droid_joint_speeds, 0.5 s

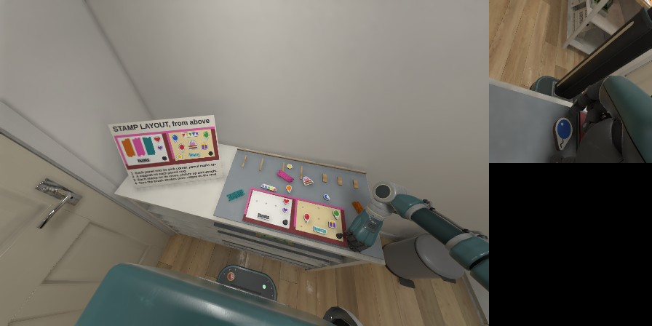R joints 42 64 -71 84 95 -94 -144, 349 -358 26, 0 1 -100, -94 33 0, 33, tips 15 13 124, 15 80 125, 6 43 74, -10 40 66, -21 39 59. Torso joints 835. Base. Head 14 54. Camera 123 13 697, 57 15 -81, 24 -97 0

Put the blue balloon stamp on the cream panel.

[0.00, 0.00, 0.00, 0.01, 0.00, 0.00, 0.00, 0.95, 0.002, 0.020, -0.003, 0.001, -0.020, -0.003, 0.000, 0.000, -0.005, 0.000, 0.000, -0.006, 0.001, 0.000, -0.004, 0.000, 0.000, 0.000, 0.000, 0.00, 0.00]
